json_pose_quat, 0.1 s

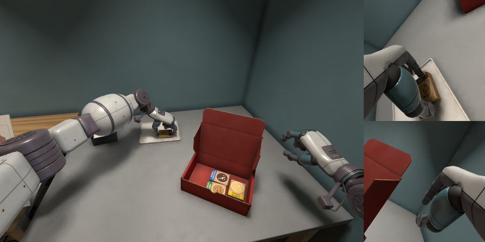R 697 -322 198, 74 19 -65, 62 17 76, 15, tips 22 33 153, 23 83 155, 9 54 93. L 951 160 25, 19 3 -98, -17 99 0, 46, tips 21 -12 153, 22 -102 155, 9 -54 91. Base. Head 5 34. Camera 227 8 601, 83 7 -56, 9 -100 0
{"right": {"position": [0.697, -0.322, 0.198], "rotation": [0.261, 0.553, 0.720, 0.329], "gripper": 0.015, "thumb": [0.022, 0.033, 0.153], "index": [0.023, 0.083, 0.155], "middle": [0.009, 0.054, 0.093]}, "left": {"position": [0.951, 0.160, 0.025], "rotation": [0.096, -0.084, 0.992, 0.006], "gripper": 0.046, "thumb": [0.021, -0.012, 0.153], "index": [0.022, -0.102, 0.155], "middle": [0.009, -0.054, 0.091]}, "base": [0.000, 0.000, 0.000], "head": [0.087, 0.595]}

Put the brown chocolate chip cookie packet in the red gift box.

{"right": {"thumb": [0.021, 0.034, 0.153]}, "left": {"position": [0.951, 0.160, 0.030], "rotation": [0.096, -0.084, 0.992, 0.005], "gripper": 0.030, "thumb": [0.022, -0.028, 0.152], "index": [0.023, -0.087, 0.154], "middle": [0.009, -0.054, 0.087]}}
